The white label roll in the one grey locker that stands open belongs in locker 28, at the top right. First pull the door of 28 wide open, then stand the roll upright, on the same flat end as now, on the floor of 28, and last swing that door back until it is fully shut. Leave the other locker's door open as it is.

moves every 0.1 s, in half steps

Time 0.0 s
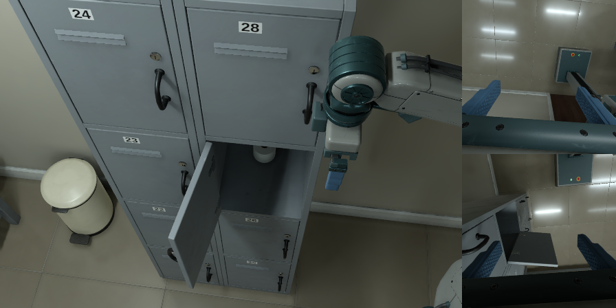C560 R534690352500600500486500401110e619666341 L490691107500600500514500599110e574667105

R504498501500500500460 L504498501
R508504506504498499460
R516514516512494498460
R524526528522490497460
R532536540530486497460
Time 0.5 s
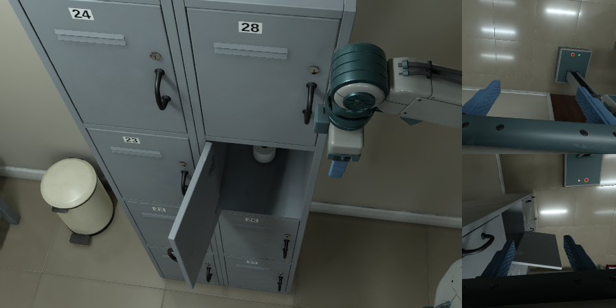C560 R536693355501600507490508401062e621667342 L489691107500600500514500599110e574667105

R534540546536482495464
R533540550540480494500
R530536549542478493500
R526530548543478490500 L502498499
R520522544543478490500
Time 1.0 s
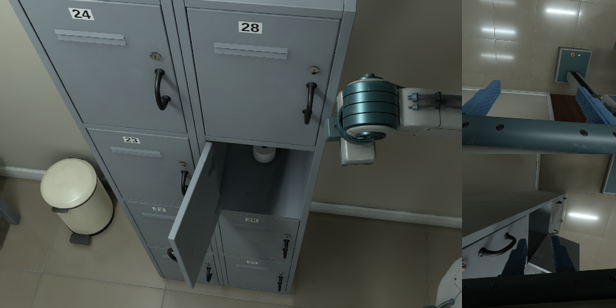C560 R542701365503594535505535406034e627674347 L490691107500600500514500599110e574667105

R517516539543478490500
R513512536541478491500
R510508532541476489500
R508502531542476487500
R507498527541478485500
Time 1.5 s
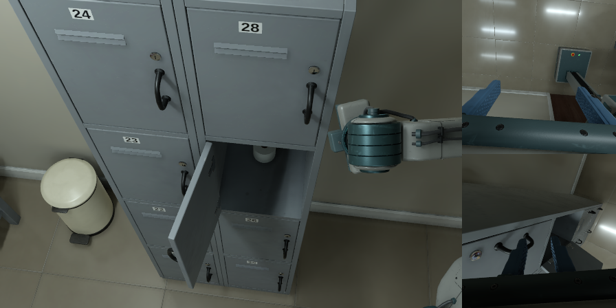C560 R544703372502579561523560423034e631679351 L490691107500600500514500599110e574667105

R503494524541478485500
R500490521541478485500
R500486519541478483500
R497482518540480481500
R497480516540480479500
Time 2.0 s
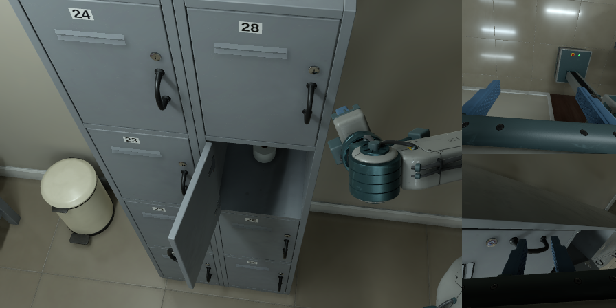C560 R544702376499560580539574445034e632681352 L490691107500600500514500599110e574667105

R493476517540480479500
R490472516540482479500
R488470514540482479500
R485466513541484478500
R483464512541484477500
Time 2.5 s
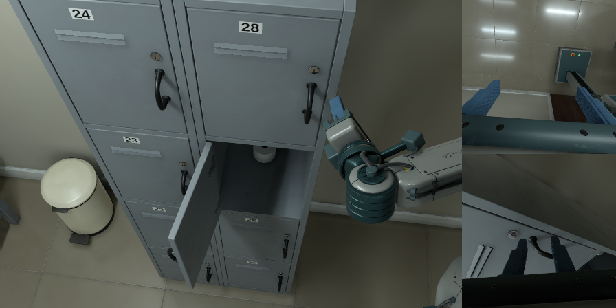C560 R541696379495536593556578473034e631682354 L490691107500600500514500599110e574667105

R480460510541486477500
R480458509541486477500
R478456509541488477500
R477456507541490477500
R477454507542492474500
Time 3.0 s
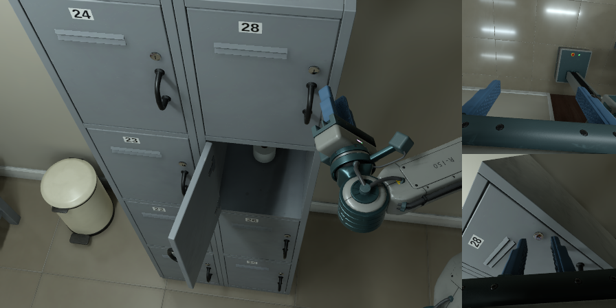C560 R536688381490510599571571500034e627683357 L490691107500600500514500599110e574667105

R477452505542494474500
R474452504542496474500
R473454502543498476500
R471458501543498476500
R466462500542498474500
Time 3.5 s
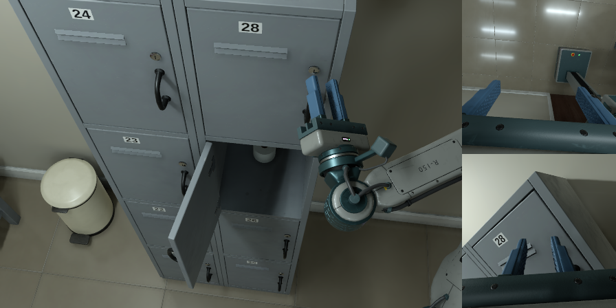C560 R530678382486480597583551523034e622685362 L490691107500600500514500599110e574667105

R461470502542496474500
R457478503542496474500
R455492504542496474500
R455502504543496476500
R458514501540498479500
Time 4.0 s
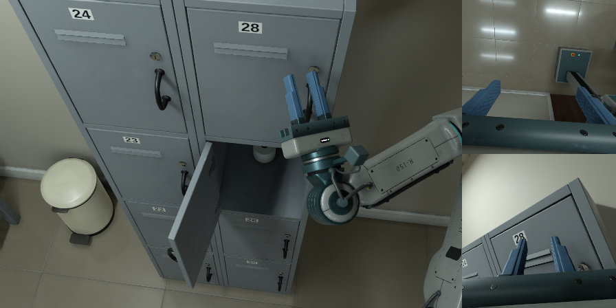C560 R520676383477456587589526537034e614701375 L490691107500600500514500599110e574667105

R466522498536500482500
R473528494534502487500
R479536486532508490500e395740561
R482548476534516493500e406700534
R488552470530522495500e402692508
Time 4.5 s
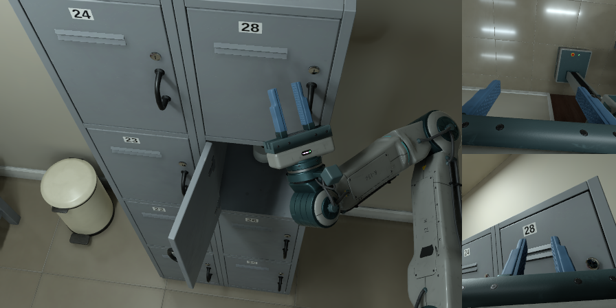C560 R514683381477439576593509536034e597743390 L489691108500600500514500599110e574667105

R499550469520526498500e391708488
R507542470513526500500e385702469
R510538474509526501500e396672457
R514542477504530501500
R519552479500538500500
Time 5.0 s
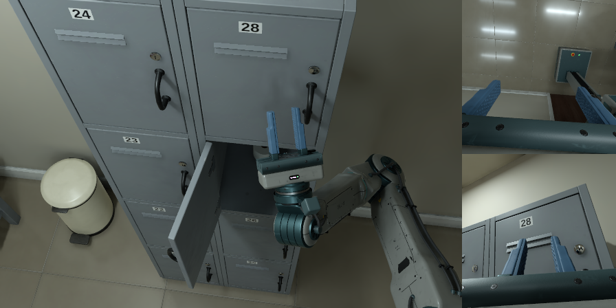C560 R515693376490434574598506518034e576780385 L489691107500600500514500599110e574667105

R524560482496544499500
R522566484491546499500
R522572489484546497500
R523574493480546498500
R522580497478544497500
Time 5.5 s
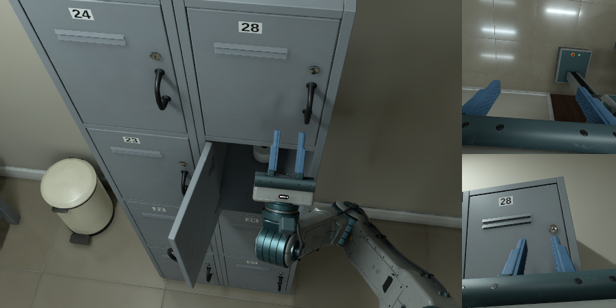C560 R519706373511439579599504489034e559807367 L489691107500600500514500599110e574667105

R521584502478544497500
R521588508479542498500
R523588514480540502500
R522580516483534505500
R520568517487528506500
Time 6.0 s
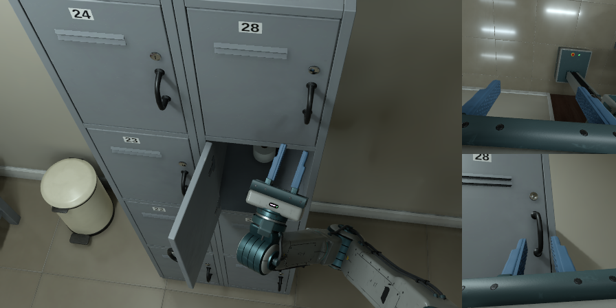C560 R523725375536452580591500459034e557818357 L490691107500600500514500599110e575667105

R514546512491518505500
hold
hold
R504500501
hold
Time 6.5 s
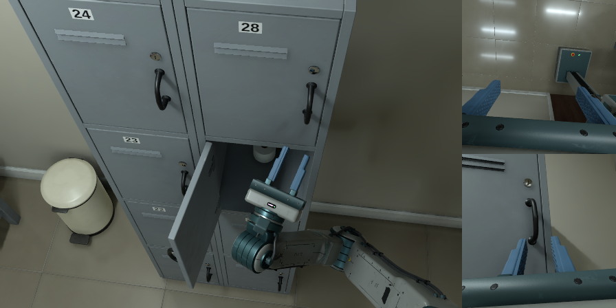C560 R524729376541455579589500454034e559819356 L490691107500600500514500599110e575667105

hold
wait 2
R504496501
R507496502
hold
R504498501
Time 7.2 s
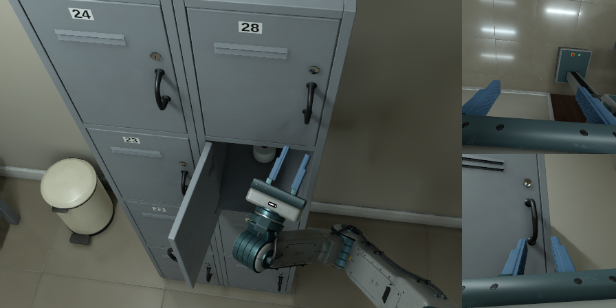C560 R524729376541455579589500454034e560819357 L489691107500600500514500599110e575667105

hold
hold
R506486511502506499500
R507474523502514499500
R513458540502520499500
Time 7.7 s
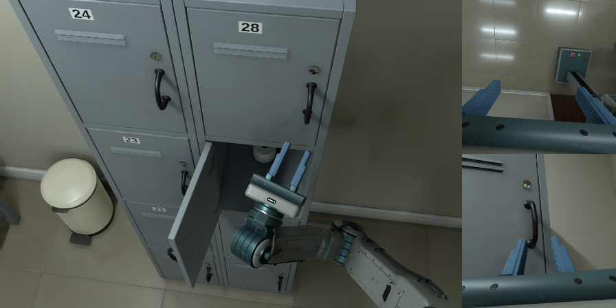C560 R525727378545454577586500450034e560817359 L489691107500600500514500599110e575667105

R519448553502524499500
R528444560502522499500
R534444561502518499500
R535454552
R532464540500506500500
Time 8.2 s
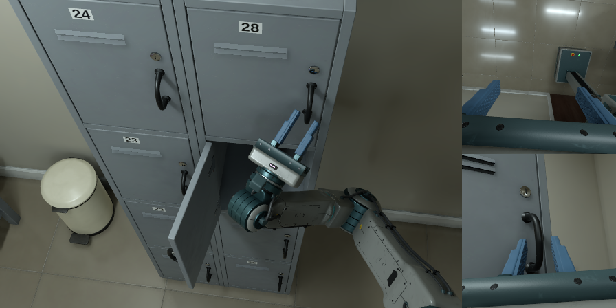C560 R529718389554453570579500439034e566801373 L489691107500600500514500599110e575667105

R522478524
hold
hold
R500498500500500500466
hold
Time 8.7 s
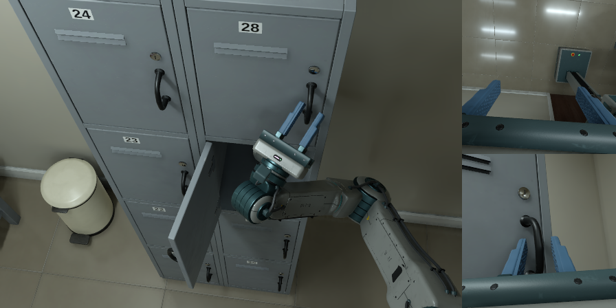C560 R531715392554453569579500438034e570794378 L489691107500600500514500599110e574667105

hold
hold
hold
hold
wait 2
R496498480
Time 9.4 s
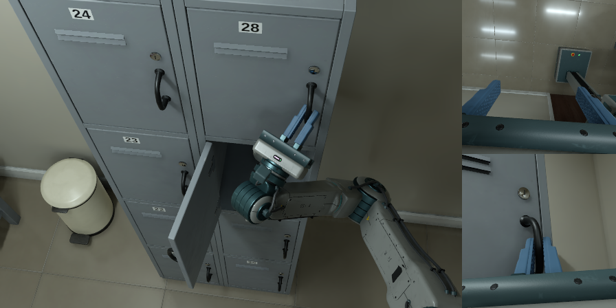C560 R531715392555453569579501438011e570795378 L490691107500600500514500599110e574667105

R486498456498502501500
R471498427498504501500
R453498404498506501500
R435498388500508500500
R421498384500508500500
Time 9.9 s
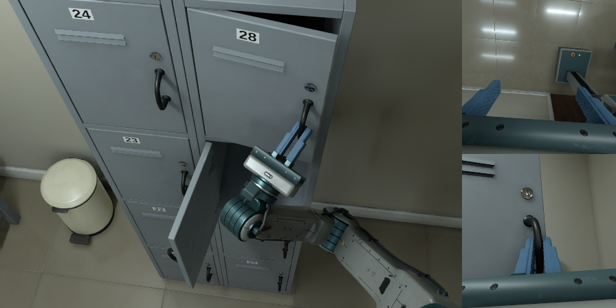C560 R526715380557454568576500435011e548810360 L490690108500600500514500599110e574667105

R410498394500508500500
R403498407501506502500
R399498421501504502500
R395498433500504500500
R388498445500504500500
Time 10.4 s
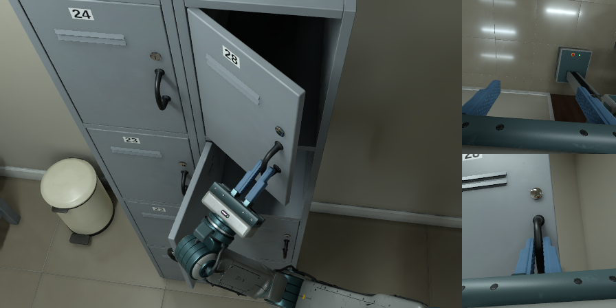C560 R506715360562454564572501431011e521817326 L489691106500600500514500599110e575667105

R383498455499506498500
R376498466497504499500
R371498478497502499500
R370498493497502499500
R372498505497502499500
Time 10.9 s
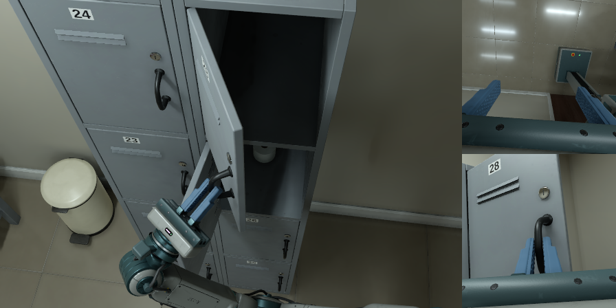C560 R481715351566454560568502426011e506807310 L489691106500600500514500599110e575667105

R380498517497502499500
R391498526
R411498530496500499500
R434498531496500499522
R462498527
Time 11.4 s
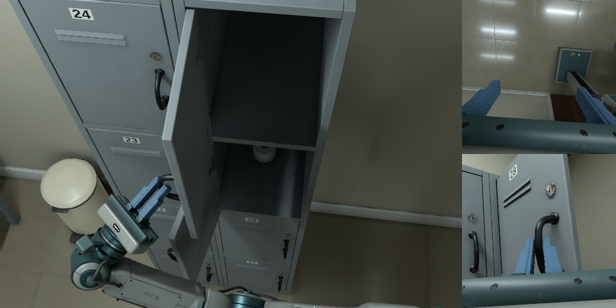C560 R460715353568454557565502424012e496791309 L489691106500600500514500599110e575667105

R483498520
hold
hold
hold
hold
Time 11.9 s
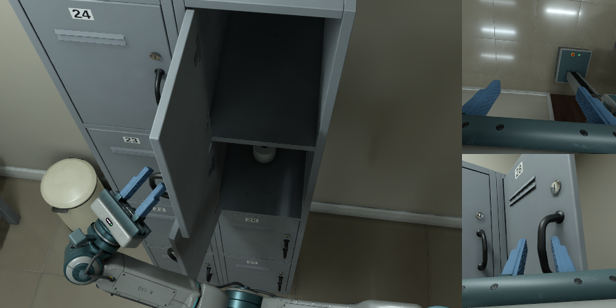C560 R457715356568455558565500424034e495789310 L490691107500600500514500599110e575667105

hold
hold
R502498499
hold
hold
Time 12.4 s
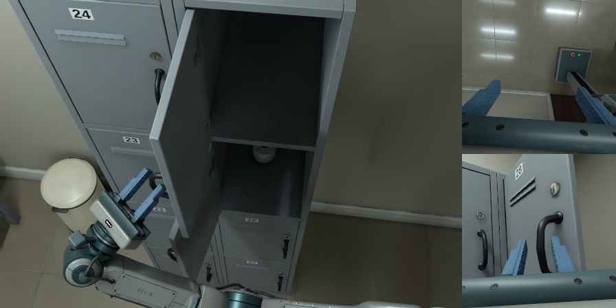C560 R457715355567455559566500425034e495789309 L489691106500600500514500599110e575668105

R506498505
hold
hold
R505498503
hold
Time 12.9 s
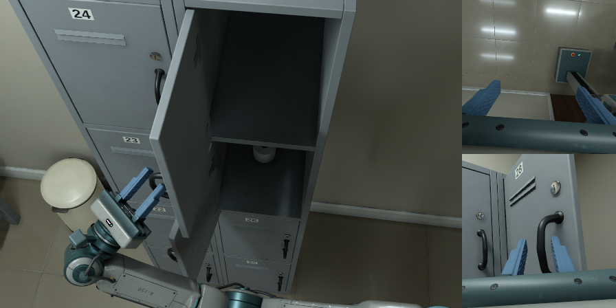C560 R457715356567455559566500425034e495789309 L490691107500600500514500599110e575668105

hold
hold
R493512490500494500500
R482530476502490499500
R471556455501484497500
